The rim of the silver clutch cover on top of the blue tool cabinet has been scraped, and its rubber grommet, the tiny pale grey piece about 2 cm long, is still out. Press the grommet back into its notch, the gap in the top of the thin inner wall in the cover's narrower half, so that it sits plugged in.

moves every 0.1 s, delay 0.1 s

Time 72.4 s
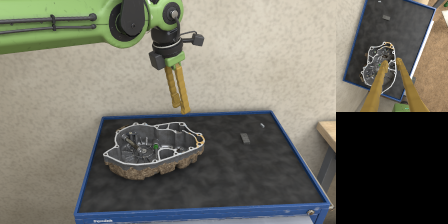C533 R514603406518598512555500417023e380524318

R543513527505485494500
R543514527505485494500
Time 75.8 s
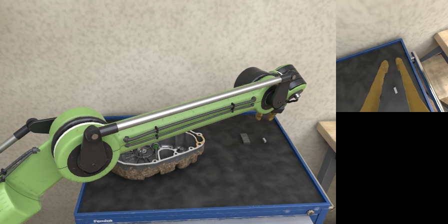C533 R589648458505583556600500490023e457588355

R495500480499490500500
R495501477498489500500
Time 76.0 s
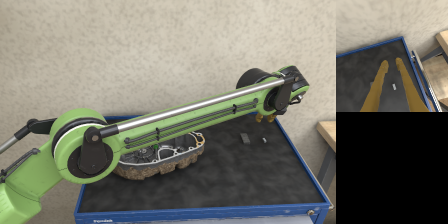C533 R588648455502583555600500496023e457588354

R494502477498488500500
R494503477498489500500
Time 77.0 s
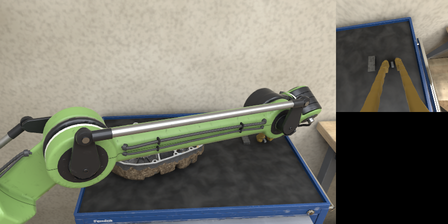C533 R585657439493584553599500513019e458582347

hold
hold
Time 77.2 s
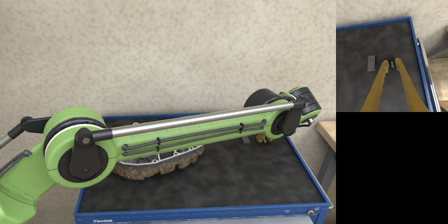C533 R585657439493585553599500513019e458583347

R499498501
R499498502
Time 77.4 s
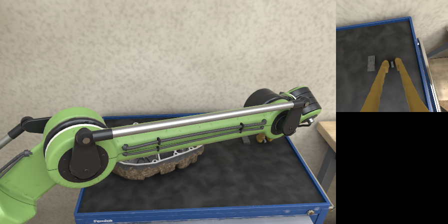C533 R585657439493585553599500513019e458583347

R499500502
R500502501
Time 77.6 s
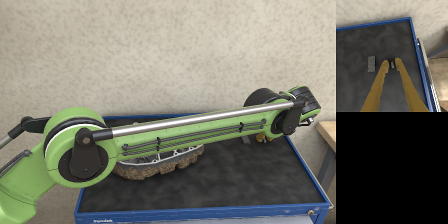C533 R585657439493585553599500513019e458583347

hold
hold
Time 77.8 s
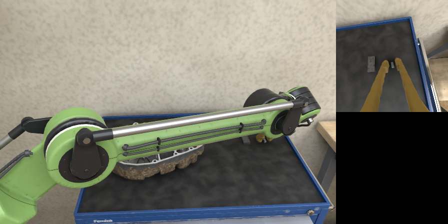C533 R585657439493585553599500513020e458583347

R500500500500500500480
hold
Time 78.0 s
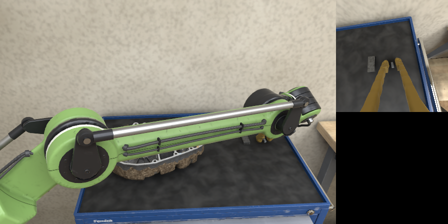C533 R585657439493585553599500513020e458583347

hold
hold
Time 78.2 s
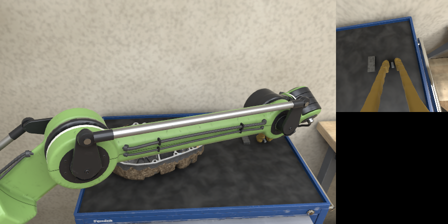C533 R585657439493585553599500513014e458583347

R500500501
hold
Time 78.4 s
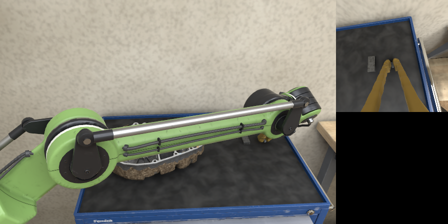C533 R585657439493585553599500513007e458583347

hold
hold
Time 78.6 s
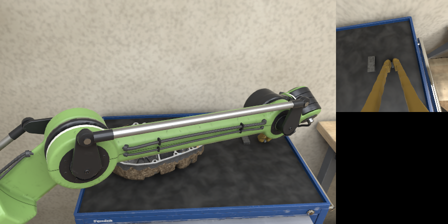C533 R585657439493585553599500513006e458583347

R500497500
R500492500
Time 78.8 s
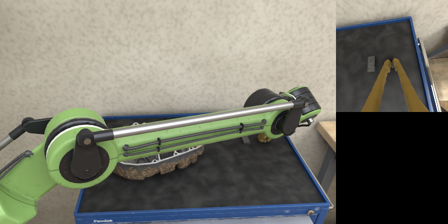C533 R585657439493585553599500513006e458583347

R499486499
R499481496
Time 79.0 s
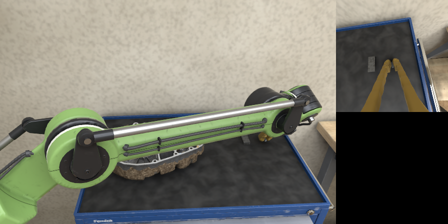C533 R585655439493585553599500513006e458583347

R500483495
hold
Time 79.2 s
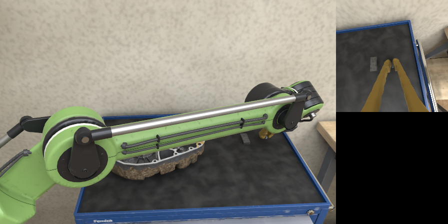C533 R585652438493585553599500513006e457582346

R499497500
hold
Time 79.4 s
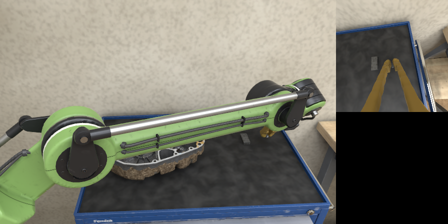C533 R585651438493585553599500513006e457582346

hold
R496489496500502500500
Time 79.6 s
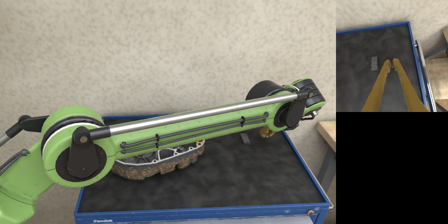C533 R585651438493585553599500513006e457581346

R492480493500505500500
R486476492500511500500
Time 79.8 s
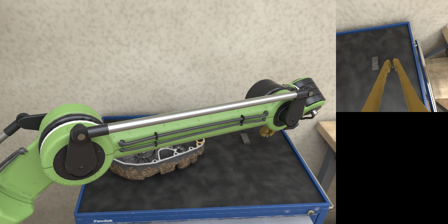C533 R584648437494584553599500511006e456580345

R482480494499515500500
R477482495499518500500
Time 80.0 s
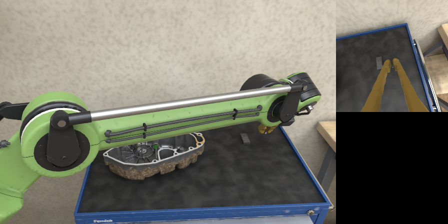C533 R582644435499584554600500502006e452572343

R474483495499519500500
R473485496500519500500
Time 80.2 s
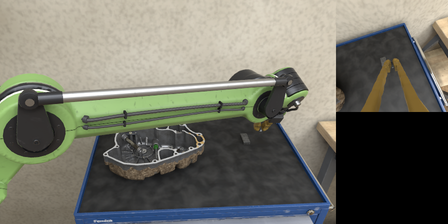C533 R578641434504585553600500492006e444563341

R472486497500519500500
R471487498500519500500
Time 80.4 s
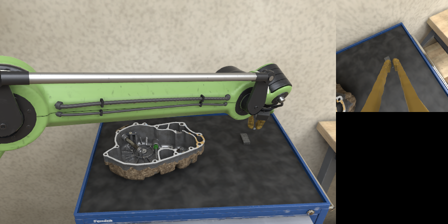C533 R571638433513585552597500475006e436554339

R470488498499519500500
R470489498499519500500
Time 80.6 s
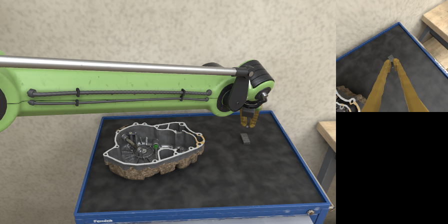C533 R565635433520584549592500461006e428547337

R470490498500519500500
R469491498500519500500
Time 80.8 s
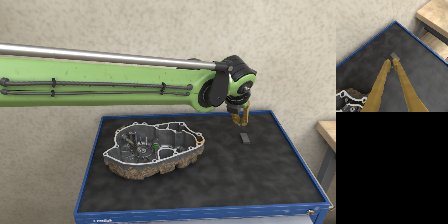C533 R559633432527585546586500449006e420542336

R469491498499519501500
R469492499499519501500
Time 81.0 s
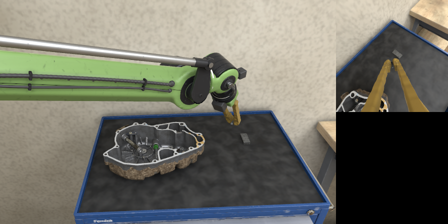C533 R555632431532584543580500440006e412537334

R469493499500519500500
R468494499500519500500
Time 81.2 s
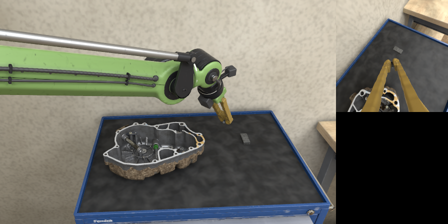C533 R547630431538585536569500427006e406534333

R468494499500519500500
R469495499500520500500
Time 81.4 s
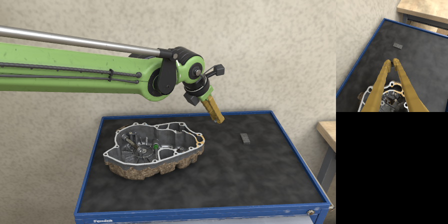C533 R540629431543585531558500419006e400531332

R468495500500520500500
R468497500499519501500
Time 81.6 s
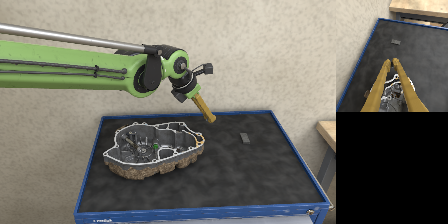C533 R536629430547584526549500413006e395529331

R468498499499519501500
R468499499500519501500
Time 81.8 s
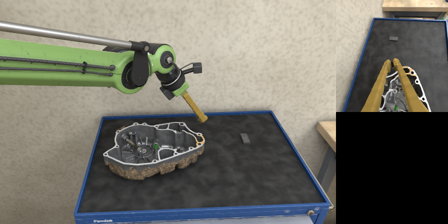C533 R528628430550585518533500406006e391528330

R468501499500519500500
R469507500500513500500
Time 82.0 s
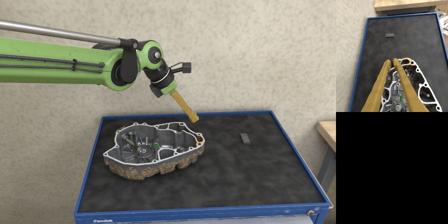C533 R521628430552585511520500402006e388527330

R471513501
R481516500
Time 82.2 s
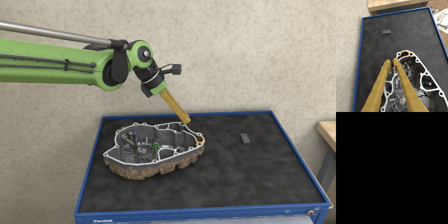C533 R516629430553584507513500401006e385527330

R491515501
R498510500
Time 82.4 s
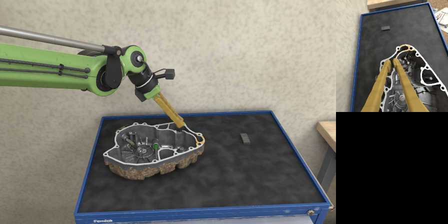C533 R512634430553584507512500401006e384526330

hold
hold
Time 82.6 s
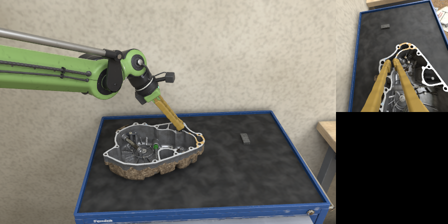C533 R512636430553585507512500401006e384527331

hold
R499501500
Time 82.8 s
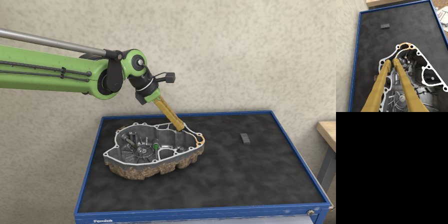C533 R512636430553585507512500401006e385527331

R500504499
R500505499
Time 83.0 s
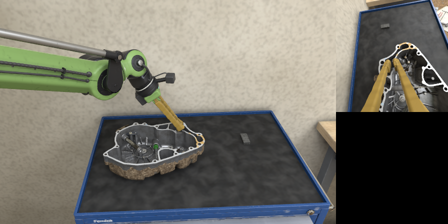C533 R512636430553585507512500401006e385527331

R499504500
R498503500
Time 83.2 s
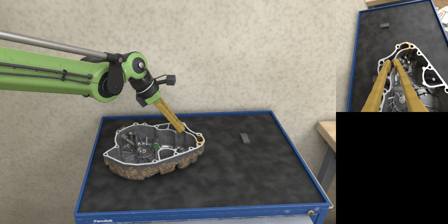C533 R512637429553585507512500401006e385527331

R499503500
R499502500
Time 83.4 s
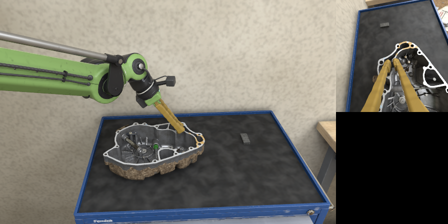C533 R512638429553585507512500401006e385527331

hold
hold
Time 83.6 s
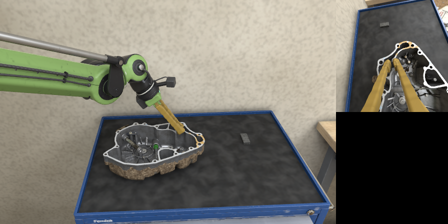C533 R512639429553585507512500401006e386527332

hold
hold
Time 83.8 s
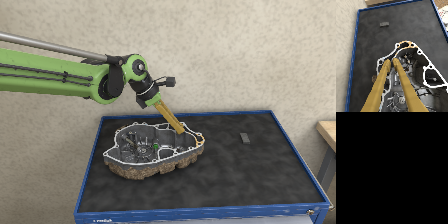C533 R512639429553585507512500401006e386527332

hold
R498499500
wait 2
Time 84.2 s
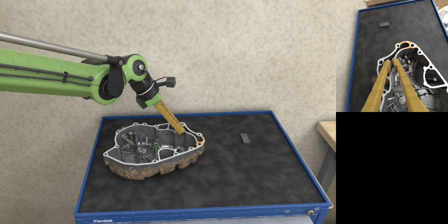C533 R512639429553585507512500401006e386527332

R498502500
R498504500
